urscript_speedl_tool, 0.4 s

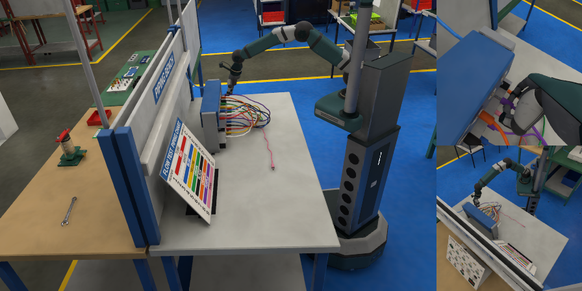R -14 800 1698, -30 79 -53, 2 56 83, 1, tips 19 35 106, 18 57 108, 7 45 62. Base. Camera 964, -5 55 83, 100 9 0

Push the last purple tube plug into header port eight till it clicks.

speedl(in_tool([0.002, -0.004, -0.005, 0.00, 0.00, 0.00]), a=5)
rq_move(255)
set_thumb([0.000, 0.000, 0.000])
set_index([0.000, 0.000, 0.000])
set_middle([0.000, 0.000, 0.000])
set_base([0.000, 0.000, 0.000])
